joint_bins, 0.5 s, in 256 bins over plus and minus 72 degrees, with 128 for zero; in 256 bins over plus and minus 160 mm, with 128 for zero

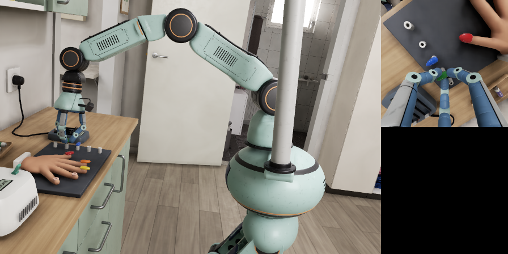R joints -21 49 65 9 58 -28, 570 277 46, -5 17 -98, 71 70 9, 12, tips 0 -14 147, 12 7 146, -12 7 147. Torso joints 288. Camera -67 1116 431, 26 -92 -28, -94 -30 14

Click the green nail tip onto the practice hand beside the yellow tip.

120 113 153 124 105 195 0 128 129 128 128 128 128 129 127 127 128
